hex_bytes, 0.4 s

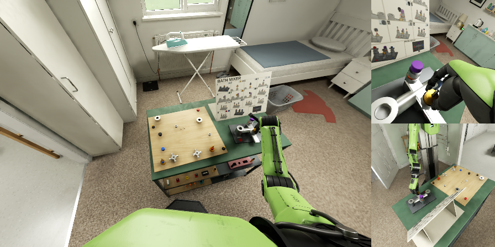R 446 647 442, -7 99 10, 82 0 58, 3, tips 2 34 124, 28 60 125, 6 44 77, -10 40 68. Base. Camera 734, 0 80 60, 100 0 0

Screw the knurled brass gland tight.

800800800800800800FFF81F80A7DE7CA8017F0800801816800800800800800800
